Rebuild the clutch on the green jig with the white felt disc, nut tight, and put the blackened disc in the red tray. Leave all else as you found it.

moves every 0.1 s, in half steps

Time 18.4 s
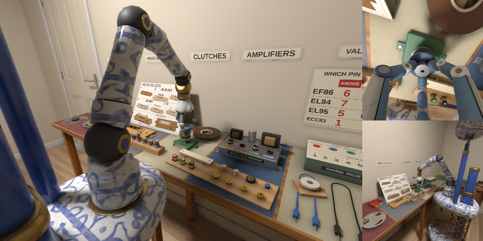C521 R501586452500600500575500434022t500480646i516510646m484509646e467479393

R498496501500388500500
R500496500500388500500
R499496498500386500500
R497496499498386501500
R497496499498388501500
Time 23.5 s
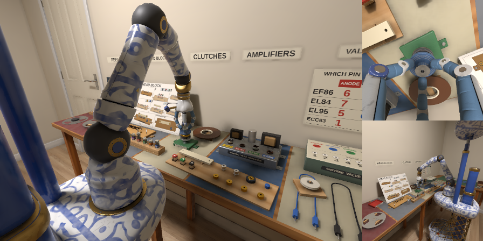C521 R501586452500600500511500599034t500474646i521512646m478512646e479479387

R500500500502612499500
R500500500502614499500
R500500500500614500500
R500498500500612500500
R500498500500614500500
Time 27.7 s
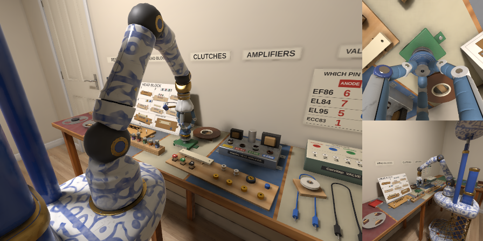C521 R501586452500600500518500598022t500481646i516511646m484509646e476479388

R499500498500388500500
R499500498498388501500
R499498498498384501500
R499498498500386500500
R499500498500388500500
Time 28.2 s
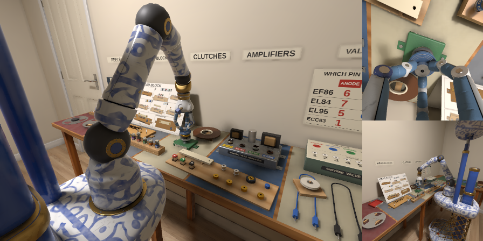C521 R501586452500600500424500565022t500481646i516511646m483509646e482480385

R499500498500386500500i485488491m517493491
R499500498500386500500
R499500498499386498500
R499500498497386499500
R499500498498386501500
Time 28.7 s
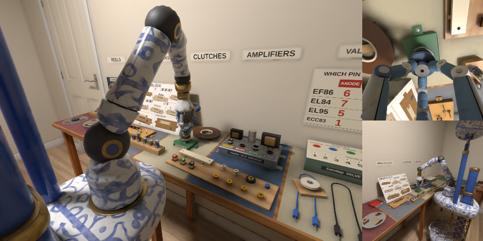C521 R501586452500600500406500467022t500480646i516510646m484509645e488482383

R499500498500386500500e538516485
R499500498500386500500
R500500500500412500500t500507497i492494496m508497496
R500500500500456500500t500501500i499500500m500500501
Rt500499500i500501500m499500500
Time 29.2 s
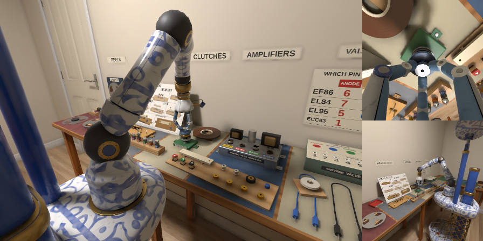C521 R501586452500600500451500413024t500480646i517511646m483509646e496485380

Rt500498500i501501500m499501500
Rt500498499i502501499m498501499
Rt500498500m498501500
Rt500498500i502501500m498501500
Rm498501500
Ri502500501m498502501
Rt500499501i502500501
Ri502500501m498501501
Rt500499500
hold
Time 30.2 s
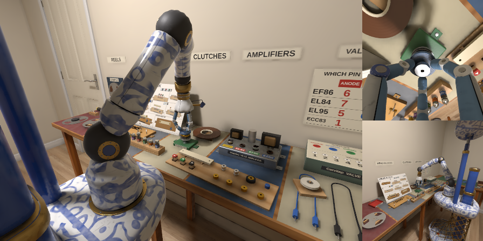C521 R501586452500600500451500413034t500475647i521512647m478512647e496485380

R500498500500524500500
R500498500500566500500
R500500500500596500500
R500500500500604500500
R500500500500606500500i501500500
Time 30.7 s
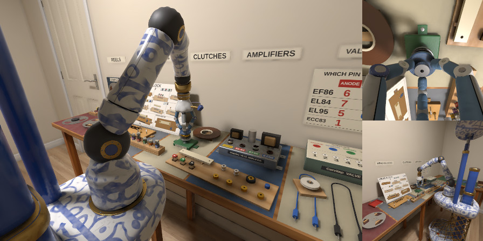C521 R501586452500600500406500465034t500475646i521512647m478512647e491483382

R500498500500606500500
R500498500500606500500
R500498500502604499500
R500500500502604499500
R500500500500608500500
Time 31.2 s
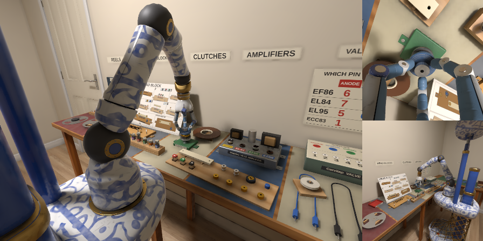C521 R501586452500600500419500559034t500475646i522512647m478512647e483480385

R500500500500606500500
R500500500500606500500
R500498500500606500500
R500498500500606500500
R500500500500606500500
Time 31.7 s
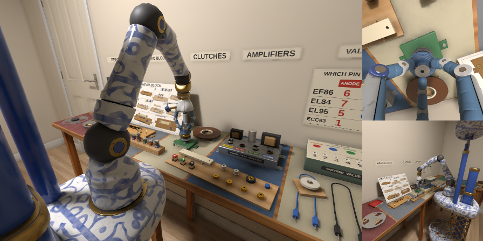C521 R501586452500600500504500600034t500475646i522512647m478512647e477479387

R500500500502606499500
R502500499502606499500
R500500500500606500500
R500500500500606500500
R500500500500606500500
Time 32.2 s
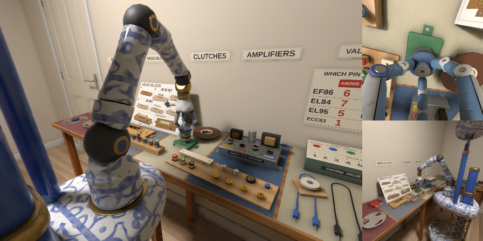C521 R501586452500600500585500552034t500475646i522512647m478512647e472478390

R499498498500606500500
R500498500500606500500
R500500500502606499500
R500500500502606499500
R500500500500608500500
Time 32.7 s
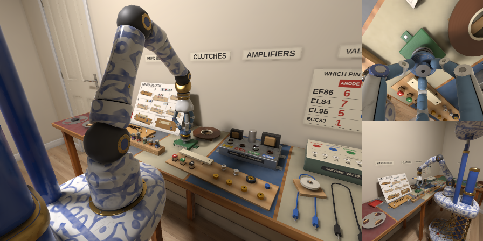C521 R501586452500600500591500459034t500475646i522512647m478512647e467478392

R500500500500608500500
R500500500500606500500
R500498500500604500500
R500500500500606500500
R500500500500606500500
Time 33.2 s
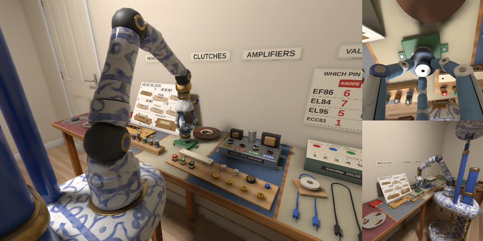C521 R501586452499600500517500401034t500475646i522512647m478512647e462479395

R500500500500606500500t500504500i495498500m505498500
R500500500499608498500
R500500500499584498500t500504500i495497500
R500500500500540500500t500504500i496497500m504498500
Rt500502499i496498498m503498498
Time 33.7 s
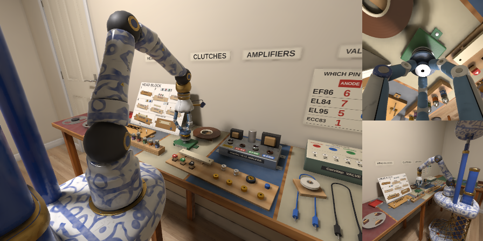C521 R501586453500600500451500413025t500479647i518510647m483510647e457480398

Rt500506497i489495494m509494495e493500504
Rt500509496i486493493m513493493
Ri488493494m512493494
R500498500
R500498500500474500500
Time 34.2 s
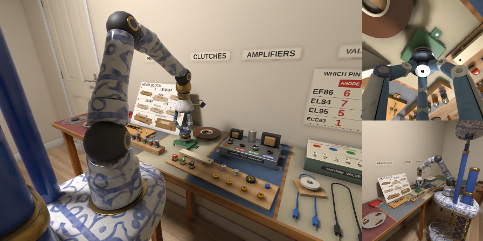C521 R501586452500600500453500412023t500480646i517510646m484509646e457480398

R500498500500430500500
R500498500500400500500m512495495
R500498500500388500500i487492493m513494494
R500498500500386500500t500510496i486491493m515493493
R500498500500386500500t500511495i484490491m516492491
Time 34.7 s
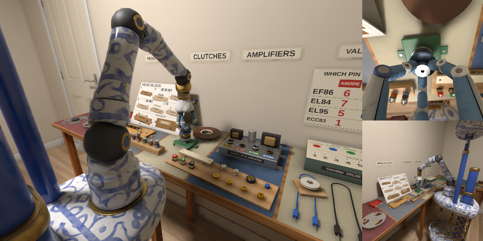C521 R501586452500600500543500410023t500481646i517510646m484509646e461479396

R500498500500386500500t500512495i483490491m517492491
R500498500500386500500
R500498500500386500500
R500498500500386500500
R500498500500386500500
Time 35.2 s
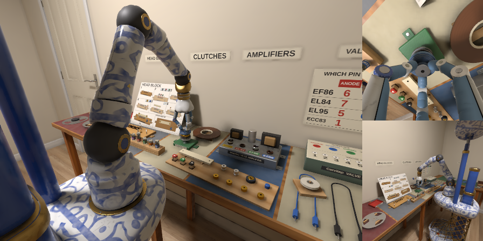C521 R501586452501600500600499493022t500481646i517510646m483509646e467478393

R500498500498388501500
R500498500498388501500
R500498500500386500500
R499498498500386500500
R497498499498386501500
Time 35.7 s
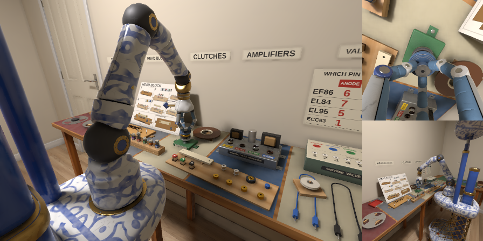C521 R501586452501600500556500583022t500481646i517510646m483509646e472478390

R498498501498386501500
R500498500500388500500i484489491m518492491
R499498498500386500500
R499498498498386501500
R499498498498386501500
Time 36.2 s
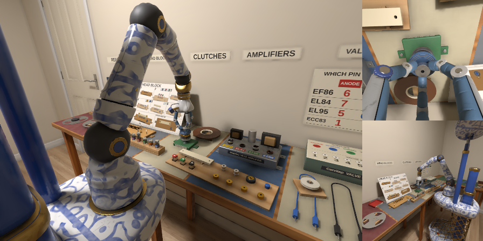C521 R501586452500600500457500590022t500481646i517510646m483509646e477479387

R499498498500386500500
R499498498500388500500
R497498499500386500500
R499498498500386500500
R499498498498388501500t500512494i485489491m519493490
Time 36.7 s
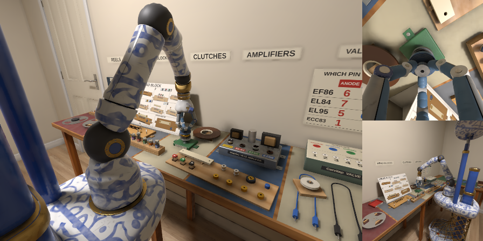C521 R501586452500600500400500508022t500481646i517509646m483509646e483480385

R499498498498386501500
R499498498500386500500
R499498498500386500500
R499498498500386500500e536514486
R499498498500410500500t500506497i492495496m509497496
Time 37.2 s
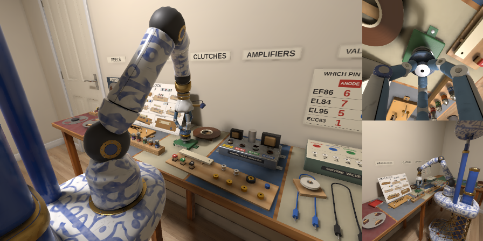C521 R501586452500600500442500419022t500480646i518508646m484509646e491483382

R500498500500458500500t500501500i499500500m499500500
R500498500t500499500i500501500
R500498500500500500500t500499500i501501500m498501500
Rt500498500m498501500
Rt500497500i502501500m498501500
Ri502501499m498501500
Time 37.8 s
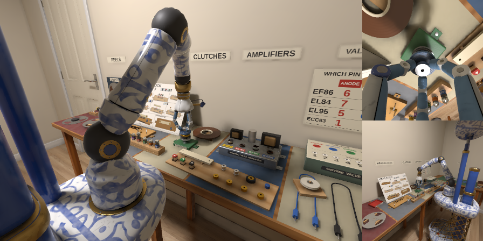C521 R501585452500600500451500413029t500477646i520510647m481511646e493483381

Rt500499500
Rt500499500i502501500m498501500
Ri501502500m498501500
Rm498501500
Rt500499500
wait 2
R499500498500544500500
R499500498500590500500
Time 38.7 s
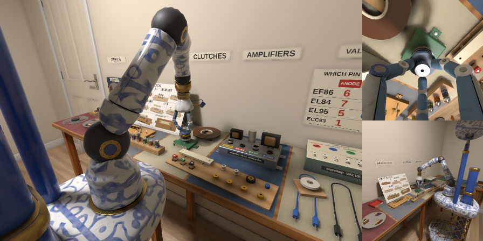C521 R501585452500600500440500420035t500475646i522513646m478512646e492483381

R500498500500610500500
R501498502500612500500
R500500500500612500500
R500498500502612499500
R500498500502612499500
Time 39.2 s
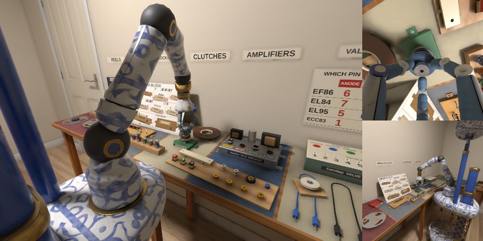C521 R501585452500600500400500509035t500475646i522513646m478512646e484480384

R500500500500612500500
R500500500500612500500
R500500500500612500500
R500498500500612500500
R500498500500610500500
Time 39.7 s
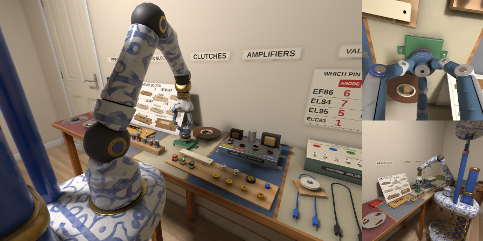C521 R501585452500600500456500590035t500475646i522513646m478512646e478479387

R500500500500612500500
R500500500500612500500
R500500500502612499500
R500500500502612499500
R500500500500612500500
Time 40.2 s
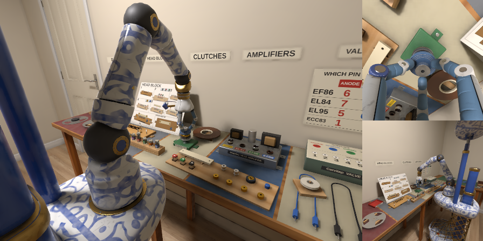C521 R501585452500600500555500584035t500475646i522513646m478512646e472478390

R500498500500610500500
R500498500500612500500
R500500500500610500500
R500500500500610500500
R500500500502612499500
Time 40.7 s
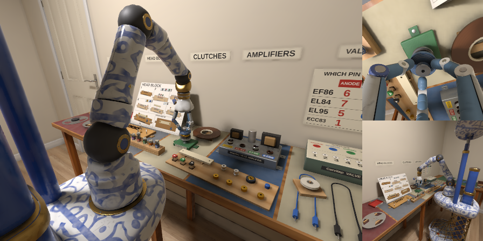C521 R501585452500600499600500497035t500475646i522513646m478512646e467478392

R500500500502612499500
R500500500500612500500
R500500500500612500500
R500500500500610500500
R499500498500612500500
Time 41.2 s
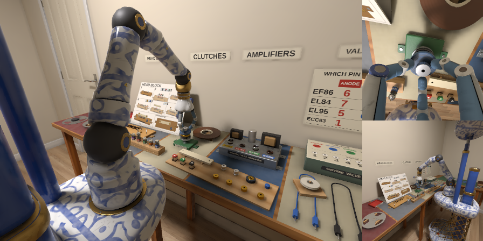C521 R501585452500600500549500413035t500475646i522513646m478512646e462479395

R500500500500612500500
R500498500500610500500
R500498500500608500500t500502500i498499500m502499500
R500500500500596500500t500505500i496498500m504498500
R499502498497582499500e459516524
